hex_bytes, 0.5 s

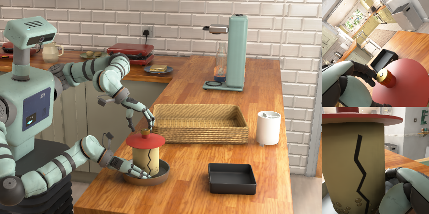R -70 729 1387, 64 65 42, 60 -8 -80, 81, tips 18 -20 98, 18 98 99, 8 97 101. L -65 573 1425, 17 98 -5, -96 17 21, 47, tips 13 -11 105, 20 -73 105, 6 -69 105. Base. Camera 743, 0 33 94, 100 -1 0

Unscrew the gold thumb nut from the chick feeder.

80A7F68068008008000008008008008008008008008008009428DE7D28008008007728008008007F88337FA800800800800800800
